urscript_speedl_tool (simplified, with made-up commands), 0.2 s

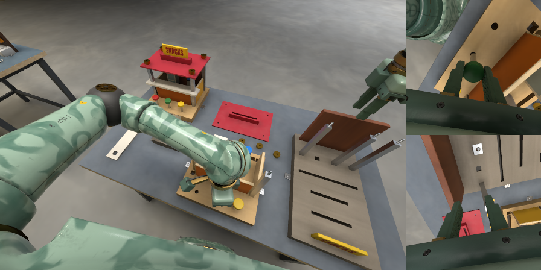R 455 315 325, 0 100 -1, -36 -1 -93, 38. L 44 480 141, 0 100 0, -2 0 100, 30. Base. Camera 584, 0 80 60, 100 0 0

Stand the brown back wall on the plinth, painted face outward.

right: speedl(in_tool([0.141, -0.175, 0.092, 0.00, -0.02, 0.00]), a=5)
right: rq_move(168)
left: speedl(in_tool([0.000, 0.000, 0.000, 0.00, 0.00, 0.00]), a=5)
left: rq_move(255)
set_base([0.000, 0.000, 0.00])
